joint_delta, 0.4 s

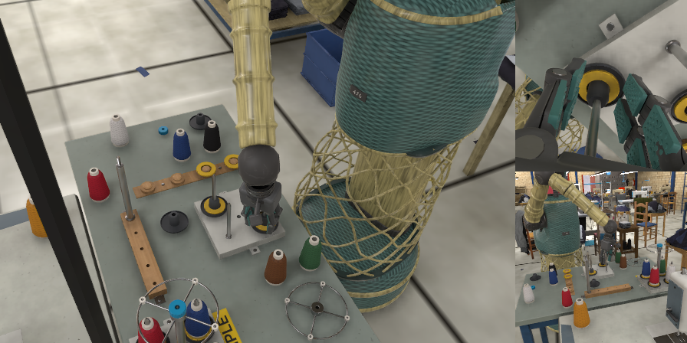R joints 131 -5 39 97 -30 -57 28, 639 125 75, -19 -10 -98, 44 -90 0, 44. Torso joints 531. Base. Camera 1147 662 980, -47 -52 -71, -78 62 6

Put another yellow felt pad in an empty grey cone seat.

R551528526500520441495500 B500500500
